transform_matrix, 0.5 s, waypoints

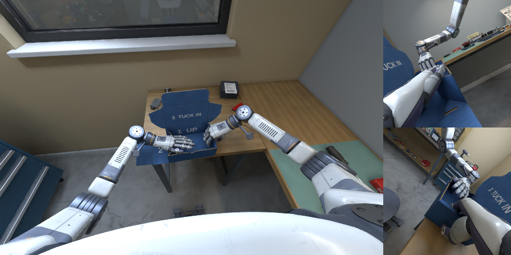R 482 -161 887, -2 18 -98, -11 98 18, 11, tips 17 37 121, 22 63 124, 5 63 124, -13 63 121, -27 64 109. L 447 27 866, -26 -45 -85, 1 88 -47, 28, tips 50 -106 74, 27 -144 96, 5 -154 102, -18 -144 98, -40 -123 85. Base. Head -7 52. Camera 123 -10 1502, 61 -7 -79, -12 -99 0
right matrix: -0.994 -0.108 -0.020 0.482 -0.110 0.977 0.183 -0.161 0.000 0.184 -0.983 0.887; gripper: 0.011; thumb: 0.017 0.037 0.121; index: 0.022 0.063 0.124; middle: 0.005 0.063 0.124; ring: -0.013 0.063 0.121; little: -0.027 0.064 0.109
left matrix: -0.965 0.013 -0.263 0.447 0.135 0.883 -0.450 0.027 0.226 -0.469 -0.853 0.866; gripper: 0.028; thumb: 0.050 -0.106 0.074; index: 0.027 -0.144 0.096; middle: 0.005 -0.154 0.102; ring: -0.018 -0.144 0.098; little: -0.040 -0.123 0.085
base: 0.000 0.000 0.000
head: -0.117 0.909

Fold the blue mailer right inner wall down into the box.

right matrix: -0.998 -0.058 -0.012 0.487 -0.059 0.991 0.119 -0.162 0.005 0.120 -0.993 0.932; gripper: 0.027; thumb: 0.015 0.026 0.124; index: 0.021 0.068 0.126; middle: 0.004 0.068 0.125; ring: -0.013 0.068 0.121; little: -0.028 0.071 0.109
left matrix: -0.965 0.016 -0.261 0.444 0.134 0.887 -0.443 0.029 0.224 -0.462 -0.858 0.852; gripper: 0.031; thumb: 0.054 -0.102 0.078; index: 0.027 -0.144 0.097; middle: 0.004 -0.153 0.102; little: -0.040 -0.123 0.086
